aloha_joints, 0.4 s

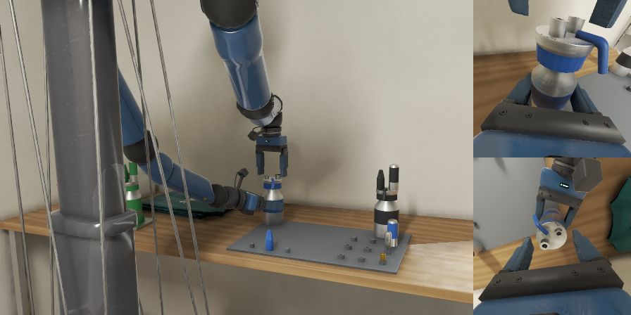R joints -19 48 44 0 -92 24, 656 -13 1025, 0 0 -100, 9 100 0, 78. L joints -17 19 42 137 -19 38, 656 -15 916, 83 -49 -26, -51 -86 -1, 71. Torso joints 830. Base. Camera -774 -730 1338, 85 51 -16, 51 -86 -3
[-0.302, 0.324, 0.734, 2.385, -0.325, 0.662, 0.76, -0.338, 0.831, 0.765, -0.001, -1.598, 0.423, 0.83, 0.830, 0.000, 0.000, 0.000]

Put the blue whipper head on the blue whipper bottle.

[-0.302, 0.327, 0.730, 2.385, -0.326, 0.662, 0.64, -0.338, 0.830, 0.770, -0.002, -1.601, -0.474, 0.83, 0.830, 0.000, 0.000, 0.000]
